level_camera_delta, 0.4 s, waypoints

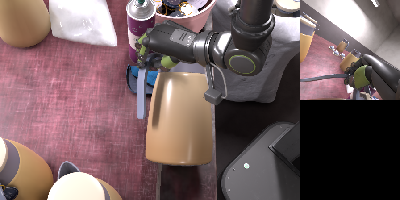R 1 634 375, -44 90 4, -78 -40 49, 4, tips 14 36 113, 27 53 110, 6 59 113, -12 48 56, -25 45 51. Camera 845, 2 91 42, 100 -2 0

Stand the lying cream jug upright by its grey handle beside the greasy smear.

R474456490529490516496t511542475i495488494m499483492r500500500l500500500
